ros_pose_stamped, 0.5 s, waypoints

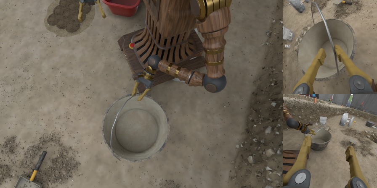R 401 -81 551, 21 95 -24, 97 -23 -5, 100. L 326 315 334, 65 46 -61, 45 -87 -18, 26. Camera 411 577 1240, -12 -28 -95, -93 38 0
right_pose: {position: {x: 0.4009, y: -0.0810, z: 0.5507}, orientation: {x: -0.625, y: -0.478, z: -0.472, w: 0.399}}
right_gripper: {position: 0.1000}
left_pose: {position: {x: 0.3261, y: 0.3151, z: 0.3344}, orientation: {x: -0.879, y: -0.174, z: -0.404, w: 0.182}}
left_gripper: {position: 0.0256}

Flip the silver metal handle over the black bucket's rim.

left_pose: {position: {x: 0.2812, y: 0.3646, z: 0.3395}, orientation: {x: -0.847, y: -0.320, z: -0.425, w: 0.014}}
